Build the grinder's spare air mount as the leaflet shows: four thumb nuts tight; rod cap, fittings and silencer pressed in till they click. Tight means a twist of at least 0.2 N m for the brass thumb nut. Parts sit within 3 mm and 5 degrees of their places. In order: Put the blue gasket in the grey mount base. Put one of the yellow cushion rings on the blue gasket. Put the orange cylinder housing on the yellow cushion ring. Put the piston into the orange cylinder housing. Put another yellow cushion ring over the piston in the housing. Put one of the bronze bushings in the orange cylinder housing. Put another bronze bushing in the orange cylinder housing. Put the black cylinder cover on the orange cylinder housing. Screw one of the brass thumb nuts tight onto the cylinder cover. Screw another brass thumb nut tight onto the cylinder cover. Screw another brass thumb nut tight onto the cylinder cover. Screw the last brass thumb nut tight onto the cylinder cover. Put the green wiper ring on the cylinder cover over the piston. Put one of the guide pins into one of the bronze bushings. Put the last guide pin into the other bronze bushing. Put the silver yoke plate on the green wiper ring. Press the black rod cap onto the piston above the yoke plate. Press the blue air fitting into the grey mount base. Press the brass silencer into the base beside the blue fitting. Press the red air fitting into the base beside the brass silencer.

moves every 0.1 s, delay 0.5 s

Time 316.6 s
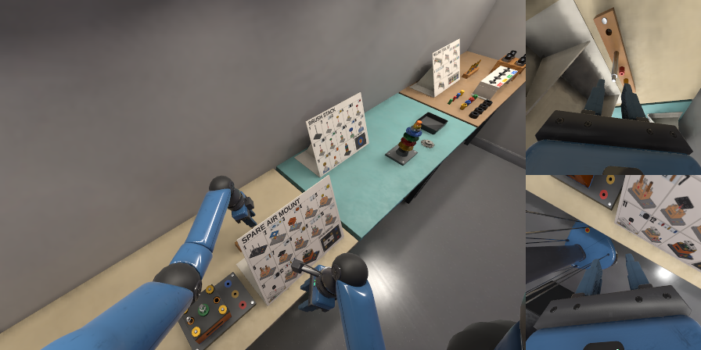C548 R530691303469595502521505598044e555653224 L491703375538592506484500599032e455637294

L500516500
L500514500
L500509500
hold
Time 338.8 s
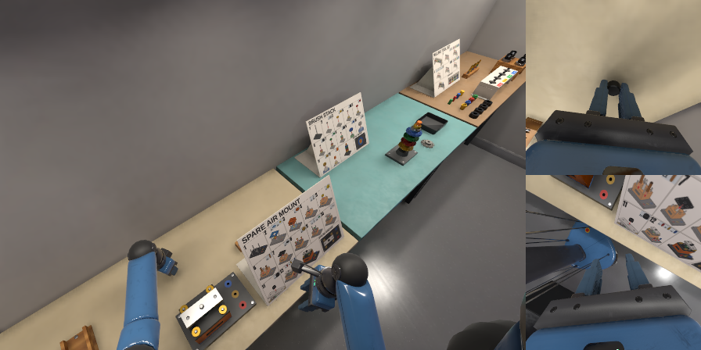C548 R530691303469595502521505598044e555653224 L415732340506599516407500536023e438654259

L529471473499511499500
L529471472500511499500
L529471472500511499500
L530472472499511499500
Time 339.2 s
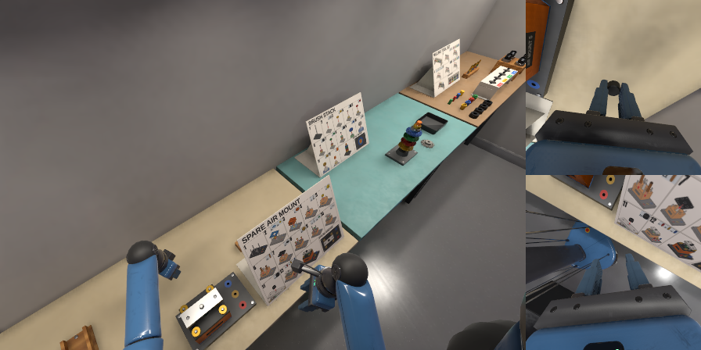C548 R530691303469595502521505598044e555653224 L423719332507599515411499546023e442656248

L530474471499511499500
L530476471500511499500
L529479473500511499500
L524488478500509499500
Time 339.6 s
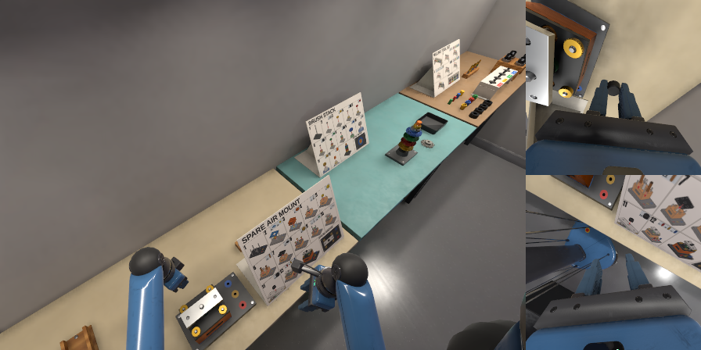C548 R530691303469595502521505598044e555653224 L436706319509599514420499560023e446657235

L517497483500506499500
L509507491
L503513497
L501509500
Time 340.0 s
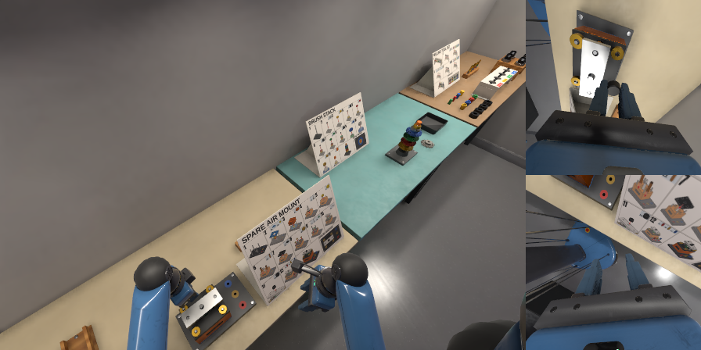C548 R530691303469595502521505598044e555653224 L449695307512599512431499572023e447655223

hold
L500500500
hold
hold
